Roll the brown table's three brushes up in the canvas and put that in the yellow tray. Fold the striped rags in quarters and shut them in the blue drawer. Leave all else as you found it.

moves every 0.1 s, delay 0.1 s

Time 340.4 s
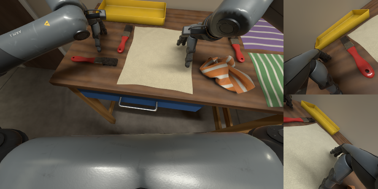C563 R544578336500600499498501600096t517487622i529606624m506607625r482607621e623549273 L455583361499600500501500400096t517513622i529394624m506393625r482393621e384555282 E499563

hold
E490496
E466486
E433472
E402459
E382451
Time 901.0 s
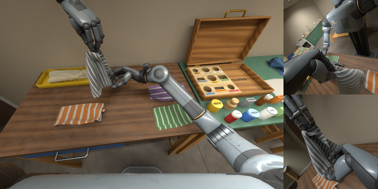C552 R468591340416534457454500589036t517521624i526573624m506572624r485572621e577607281 L454553348500600500415500553000t516466624i524450625m506450626r487452621e397519288 E500552

R495499496
R494499495e496502498
R495499495
R496499495
R496499494
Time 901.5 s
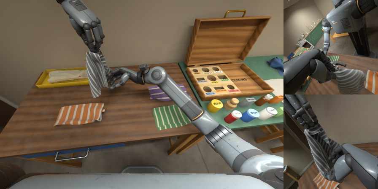C552 R465591338416534457454500589036t517521624i526573624m506572624r485572621e576608281 L454553348500600500415500553000t516466624i524450625m506450626r487452621e397519288 E500552

R496499493
R498499494
R499500496
hold
hold
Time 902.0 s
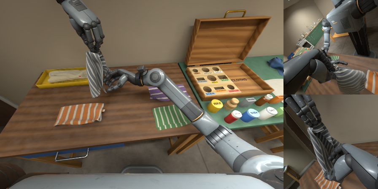C552 R464591335416534457454500589036t517521624i526573624m506572624r485572621e577608280 L454553348500600500415500553000t516466624i524450625m506450626r487452621e397519288 E500552

R500499500
hold
hold
hold
hold
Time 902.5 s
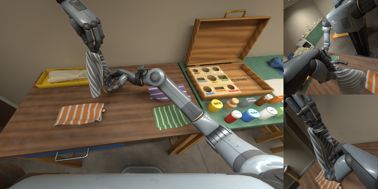C552 R464590335416534457454500589036t517521624i526573624m506572624r485572621e577608280 L454553348500600500415500553000t516466624i524450625m506450626r487452621e397519288 E500552

hold
hold
Re509493506
R500500499e521480515
Re526471519
Re524468519
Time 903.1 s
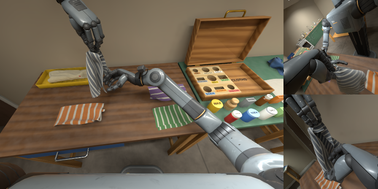C552 R464590335416534457454500589036t517521624i526573624m506572624r485572621e584600285 L454553348500600500415500553000t516466624i524450625m506450626r487452621e397519288 E500552

R500500499e521467518
Re517467517
Re513469515
Re510471513
Re508473512
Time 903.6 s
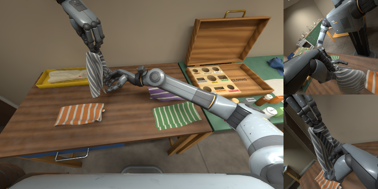C552 R464591335416534457455500589036t517521624i526573624m506572624r485572621e593583294 L454554348500600500415500553000t516466624i524450625m506450626r487452621e397519288 E500552

R500500499501501500500e506477509
R499500498500504500500
R498500497500507500500
R498501496500510499500
R496499494500511500500
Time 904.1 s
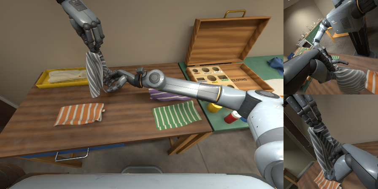C552 R463591335413534464462500593036t517521624i526573624m506572624r485572621e596568299 L454553348500600500415500553000t516466624i524450625m506450626r487452621e397519288 E500552

R496499494500512501500
R498499496500512500500
R499500498500513499500
R498501498500513499500
R498501497501513500500
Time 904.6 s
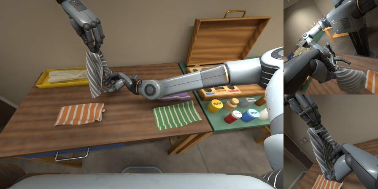C552 R462590334407534486485500599036t517521624i526573624m506572624r485572621e587540307 L454554348500600500415500553000t516466624i524450625m506450626r487452621e397519288 E500552

R497500497501513500500
R496500497500513500500e479489507
R495500497500513500500e479493507
R495500497500513500500
R496500497500513500500
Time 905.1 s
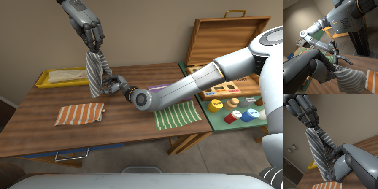C552 R460590334407534512512500599036t517521624i526573624m506572624r485572621e577535310 L454553348500600500415500553000t516466624i524450625m506450626r487452621e397519288 E500552

R496499497500513500500e477501506
R496499497500512500500e477496506
R497500498500509500500e480493504
R498500499500505500500
Re493497500
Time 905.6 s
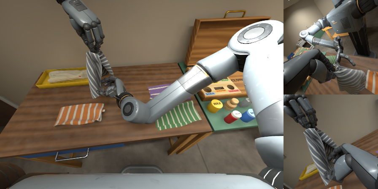C552 R458591333410535528530500596036t517521624i526573624m506572624r485572621e567534313 L454554348500600500415500553000t516466624i524450625m506450626r487452621e397519289 E500552

hold
hold
R500500500
hold
hold
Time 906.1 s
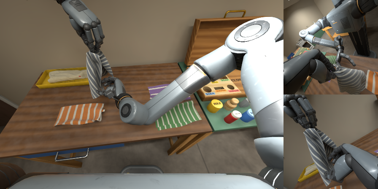C552 R458591333411534528530500595036t517521624i526573624m506572624r485572621e566533313 L454554348500600500415500553000t516466624i524450625m506450626r487452621e397519288 E500552

hold
hold
hold
hold
hold
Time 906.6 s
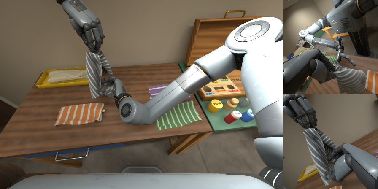C552 R458591333411534528530500595036t517521624i526573624m506572624r485572621e566533313 L454554348500600500415500553000t516466624i524450625m506450626r487452621e397519288 E500552

hold
hold
hold
hold
hold
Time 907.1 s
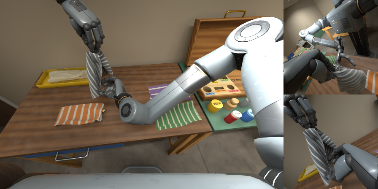C552 R458591333411534528530500595036t517521624i526573624m506572624r485572621e566533313 L454554348500600500415500553000t516466624i524450625m506450626r487452621e397519288 E500552

hold
hold
hold
hold
hold
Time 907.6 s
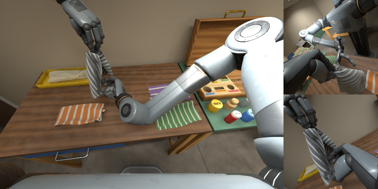C552 R458591333411534528530500595036t517521624i526573624m506572624r485572621e566533313 L454554348500600500415500553000t516466624i524450625m506450626r487452621e397519288 E500552

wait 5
R500500501t500506500i500496500m500495500r500495500
R500500502
R501500503t500506500i500496500m500495500r500495500
R501500503500501500500t500505500i500496500m500495500r500495500
R501500503t500504500i500496500m500495500r500495500
R501500502t500505500i500496500m500495500r500495500
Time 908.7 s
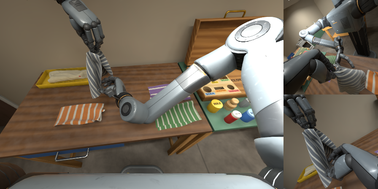C552 R458591335411534529531500595020t517529624i525566624m506564624r486564621e566533313 L454554348500600500415500553000t516466624i524450625m506450626r487452621e397519288 E500552

R501500502t500505500i500496500m500495500r500495500
R501500502t500505500i500496500m500495500r500495500
R501500503t500505500i500496500m500495500r500495500
R501500503t500505500i500496500m500495500r500495500
R501500502t500505500i500496500m500495500r500495500
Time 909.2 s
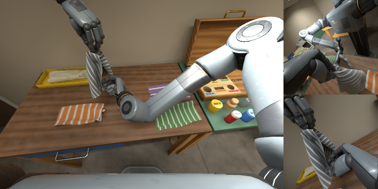C552 R459591336411534529531500595006t517536624i525560625m506557625r487557621e567533312 L454554348500600500415500553000t516466624i524450625m506450626r487452621e397519288 E500552

R501500502t500505500i500496500m500495500r500495500
Rt500505500i500495500m500495500r500495500
Rt500506500i500495500m500495500r500495500
Rt500507500i499494500m500494500r500495500
Ri499493500
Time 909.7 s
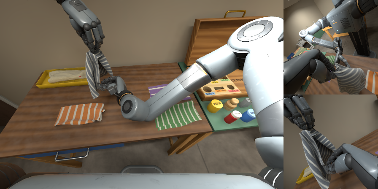C552 R459591337411534529531500595000t517540625i524556626m506550626r487549621e567533312 L454554348500600500415500553000t516466624i524450625m506450626r487452621e397519288 E500552

Rt500505499i499492499m500497499
Rt501511497m500497498
Rt503522492i499487495m500494497
Rt504533486i499482492m500491495
Rt505535485i498480491
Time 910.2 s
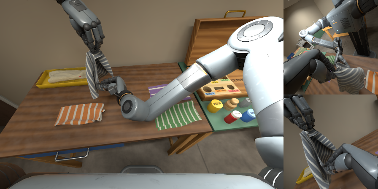C552 R459591337411534529531500595000t516542625i524555626m506548625r487547621e567533312 L454554348500600500415500553000t516466624i524450625m506450626r487452621e397519288 E500552

Rt505534485m500491495
hold
hold
hold
hold
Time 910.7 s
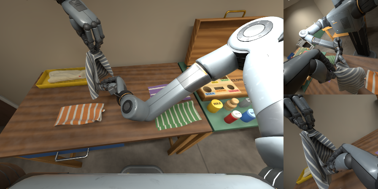C552 R459591337411534529531500595000t516544624i524556626m506548625r487547621e567533312 L454554348500600500415500553000t516466624i524450625m506450626r487452621e397519288 E500552

hold
hold
hold
hold
hold
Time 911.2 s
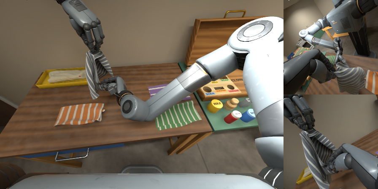C552 R459591337411534529531500595000t516544624i524556626m506548625r487547621e567533312 L454554348500600500415500553000t516466624i524450625m506450626r487452621e397519288 E500552

hold
hold
R502499501500499499500 L500500500500497500500
R505498502499499498500 L500501501500494500500
R508498503499499497500 L500503501500491500500
R510498504499498496500 L501503501500488500500
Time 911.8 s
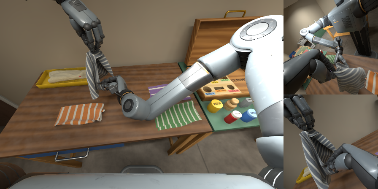C552 R461590337411536528530500595000t516544624i524556626m506548625r487547621e570531311 L454554349500600500412500547000t516466624i524450625m506450626r487452621e396519287 E500552

R511497505499498496500 L501503501500487500500
R511497504499498495500 L501503502500487500500e494497490
R511497504499498495500 L500503502501488500500
R511498504499498496500 L500503501501488500500
R510498504499498496500 L501503501500487500500
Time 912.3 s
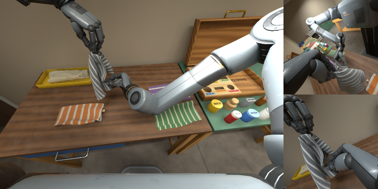C552 R467589339413544524526500596000t516544624i524556626m506548625r487547621e576525308 L455556350500600500403500525000t515466624i524450625m506450626r487452621e392518282 E500552

R510498504499499495500e505482492 L501503501500488500500
R508498503499499496500e501481493 L500502501500490499500
R505498502499499498500e500486495 L500501501500493499500
hold
R501500501500500499500
